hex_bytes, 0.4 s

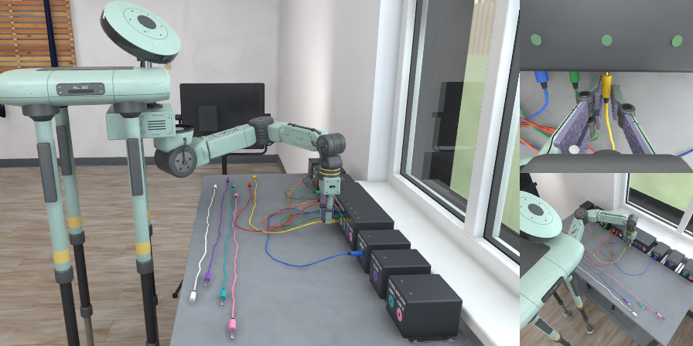R 222 544 1315, 0 100 0, 7 0 -100, 10. Base. Camera 597, 0 29 96, 100 0 0

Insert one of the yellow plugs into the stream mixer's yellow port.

8FB806803800800800FFF800800800
